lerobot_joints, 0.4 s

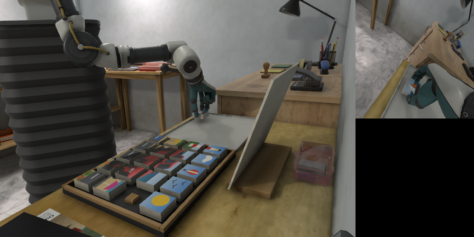R joints 8 11 84 37 -64 -47, 460 -231 41, 2 1 -100, 77 64 2, 42, tips 15 18 124, 24 75 125, 6 75 125, -10 40 65, -21 39 59. Torso joints 450. Base. Camera 120 -1061 292, 28 91 -29, 95 -31 -5
{"j1.pos": 7.6, "j2.pos": 10.6, "j3.pos": 83.9, "j4.pos": 37.1, "j5.pos": -63.5, "j6.pos": -46.9, "grip.pos": 44, "thumb_x.pos": 15.0, "thumb_y.pos": 18.0, "thumb_z.pos": 124.4, "index_x.pos": 23.7, "index_y.pos": 74.8, "index_z.pos": 125.5, "middle_x.pos": 6.4, "middle_y.pos": 74.9, "middle_z.pos": 125.0, "ring_x.pos": -9.8, "ring_y.pos": 39.7, "ring_z.pos": 65.4, "little_x.pos": -21.3, "little_y.pos": 38.5, "little_z.pos": 59.0, "t1.pos": 450.5, "forward.pos": 0.0, "left.pos": 0.0, "turn_left.pos": 0.0}

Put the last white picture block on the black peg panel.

{"j1.pos": -2.2, "j2.pos": 14.5, "j3.pos": 96.2, "j4.pos": 28.0, "j5.pos": -58.7, "j6.pos": -23.1, "grip.pos": 26, "thumb_x.pos": 19.0, "thumb_y.pos": 58.1, "thumb_z.pos": 110.1, "index_x.pos": 21.4, "index_y.pos": 54.6, "index_z.pos": 120.1, "middle_x.pos": 5.4, "middle_y.pos": 55.6, "middle_z.pos": 118.6, "ring_x.pos": -9.8, "ring_y.pos": 39.7, "ring_z.pos": 60.1, "little_x.pos": -20.3, "little_y.pos": 39.8, "little_z.pos": 54.8, "t1.pos": 450.5, "forward.pos": -0.1, "left.pos": -0.1, "turn_left.pos": 0.0}
